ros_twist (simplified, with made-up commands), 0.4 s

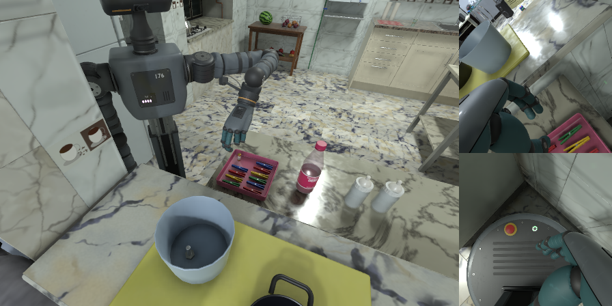R 76 -61 482, -42 62 -66, 68 -26 -68, 96, tips 15 -12 123, 21 106 124, 4 106 125, -13 107 122, -28 104 102. L 328 205 1030, 1 0 -100, -64 77 -1, 32, tips 15 -23 124, 23 -70 125, 7 -70 125, -10 -40 66, -21 -39 59. Camera 838 -12 1487, -69 28 -67, 36 93 2

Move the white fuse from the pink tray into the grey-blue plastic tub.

right_twist: {linear: {x: 0.000, y: 0.000, z: 0.000}, angular: {x: 0.00, y: 0.00, z: 0.00}}
right_gripper: {position: 0.096}
right_thumb: {thumb_x: 0.000, thumb_y: 0.000, thumb_z: 0.000}
right_index: {index_x: 0.000, index_y: 0.000, index_z: 0.000}
right_middle: {middle_x: 0.000, middle_y: 0.000, middle_z: 0.000}
right_ring: {ring_x: 0.000, ring_y: 0.000, ring_z: 0.000}
right_little: {little_x: 0.000, little_y: 0.000, little_z: 0.000}
left_twist: {linear: {x: -0.151, y: 0.119, z: -0.122}, angular: {x: -0.02, y: 0.00, z: -0.31}}
left_gripper: {position: 0.032}
left_thumb: {thumb_x: 0.000, thumb_y: 0.000, thumb_z: 0.000}
left_index: {index_x: 0.000, index_y: 0.000, index_z: 0.000}
left_middle: {middle_x: 0.000, middle_y: 0.000, middle_z: 0.000}
left_ring: {ring_x: 0.000, ring_y: 0.000, ring_z: 0.000}
left_little: {little_x: 0.000, little_y: 0.000, little_z: 0.000}
